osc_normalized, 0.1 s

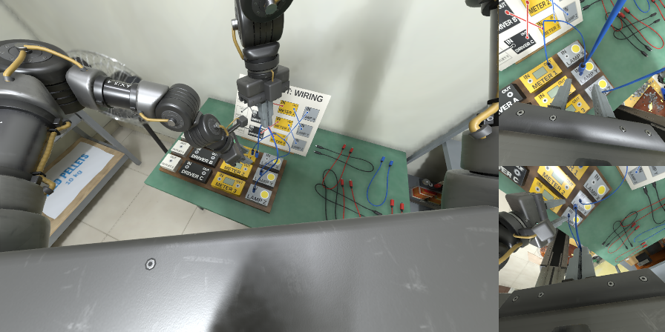R 430 -80 404, -22 -12 -97, 47 -88 0, 3. L 437 -24 231, 14 -52 -84, -97 -25 0, 39. Base. Camera 117 -5 733, 48 -5 -87, -9 -100 0

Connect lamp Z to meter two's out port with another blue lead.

[0.000, 0.000, 0.000, 0.000, 0.000, 0.000, 1.00, 0.005, -0.025, -0.023, -0.002, -0.006, 0.072, 0.29, 0.000, 0.000, 0.000]
